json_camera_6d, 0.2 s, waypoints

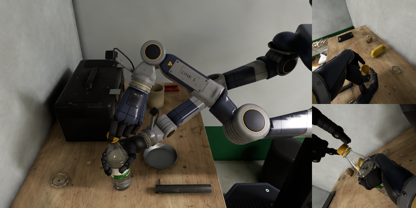R -121 188 698, -19 64 -75, -98 -11 15, 25, tips 16 25 122, 21 70 124, 5 61 123, -12 67 121, -27 79 108. L -118 78 662, -42 72 55, 9 -57 82, 23, tips 15 -20 124, 15 -74 125, 6 -43 74, -10 -41 65, -22 -40 58. Camera 663, 0 -82 -57
{"right": {"position": [-0.121, 0.188, 0.698], "rotation": [-0.014, -0.762, -0.647, -0.982, -0.111, 0.152], "gripper": 0.025, "thumb": [0.016, 0.025, 0.122], "index": [0.021, 0.070, 0.124], "middle": [0.005, 0.061, 0.123], "ring": [-0.012, 0.067, 0.121], "little": [-0.027, 0.079, 0.108]}, "left": {"position": [-0.118, 0.078, 0.662], "rotation": [-0.901, -0.395, -0.178, 0.087, -0.568, 0.819], "gripper": 0.023, "thumb": [0.015, -0.020, 0.124], "index": [0.015, -0.074, 0.125], "middle": [0.006, -0.043, 0.074], "ring": [-0.010, -0.041, 0.065], "little": [-0.022, -0.040, 0.058]}}

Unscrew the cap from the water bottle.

{"right": {"position": [-0.120, 0.187, 0.698], "rotation": [-0.018, -0.756, -0.654, -0.981, -0.113, 0.159], "gripper": 0.010, "thumb": [0.019, 0.057, 0.112], "index": [0.020, 0.050, 0.119], "middle": [0.005, 0.058, 0.122], "ring": [-0.012, 0.060, 0.119], "little": [-0.027, 0.077, 0.108]}, "left": {"position": [-0.118, 0.080, 0.660], "rotation": [-0.655, -0.703, 0.276, 0.691, -0.410, 0.595], "gripper": 0.024, "thumb": [0.015, -0.019, 0.124], "index": [0.015, -0.074, 0.125], "middle": [0.006, -0.043, 0.074], "ring": [-0.010, -0.040, 0.066], "little": [-0.022, -0.040, 0.059]}}
